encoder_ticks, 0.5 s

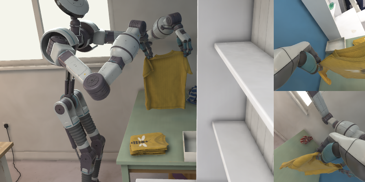R joints 74 38 -43 120 92 -81 -35, 554 -19 1256, 30 14 -94, -21 98 8, 0, tips 23 53 153, 32 70 156, 4 59 154. L joints 87 36 -56 93 71 -77 2, 780 83 1243, 9 4 -100, -69 73 -3, 0, tips 21 -46 154, 29 -64 155, 5 -60 154. Torso joints 549. Base. Camera 970 -1756 1685, -26 90 -35, 96 26 -7
2895,2484,1563,3411,3090,1127,1651,0,23,53,153,32,70,156,4,59,154,3035,2453,1408,3108,2858,1175,2074,0,21,-46,154,29,-64,155,5,-60,154,549,0,0,2048

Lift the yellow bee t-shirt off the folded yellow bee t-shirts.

2887,2485,1562,3420,3080,1135,1657,0,25,82,140,29,47,146,6,51,149,3042,2458,1405,3123,2833,1171,2093,0,25,-80,139,29,-40,144,7,-51,149,549,0,0,2048
